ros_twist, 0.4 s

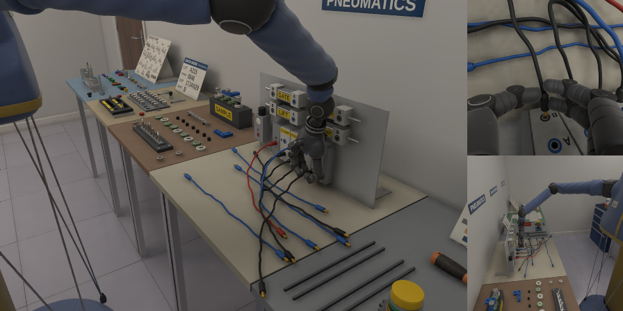R 824 -471 54, 7 25 -97, 16 95 25, 5, tips 0 -17 159, 15 6 161, -15 15 161. Base. Camera 41 -1212 639, 51 74 -43, 82 -58 -3

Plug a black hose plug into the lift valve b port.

twist: {linear: {x: 0.023, y: 0.003, z: -0.010}, angular: {x: -0.01, y: -0.02, z: -0.06}}
gripper: {position: 0.000}
thumb: {thumb_x: 0.000, thumb_y: 0.000, thumb_z: 0.000}
index: {index_x: 0.000, index_y: 0.000, index_z: 0.000}
middle: {middle_x: 0.000, middle_y: 0.000, middle_z: 0.000}
cmd_vel: {linear: {x: 0.000, y: 0.000}, angular: {z: 0.000}}
